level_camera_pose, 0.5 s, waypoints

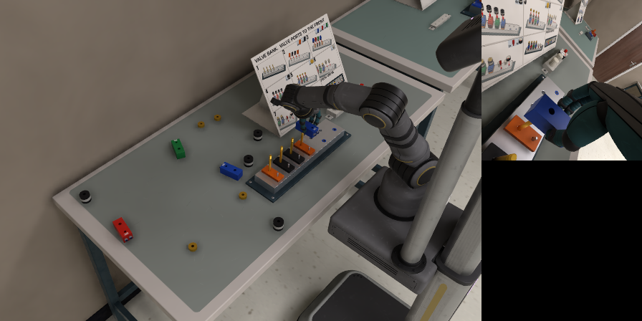R 216 1033 1163, 0 100 0, 71 0 70, 24, tips 12 22 104, 20 58 105, 5 59 105. Base. Camera 1173, 0 71 70, 100 0 0
R554758541500600500571500570024t500500500i500500500m500500500 B500500500

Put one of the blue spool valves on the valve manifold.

R554763541500600501572500570009t504530487i497484495m500484494
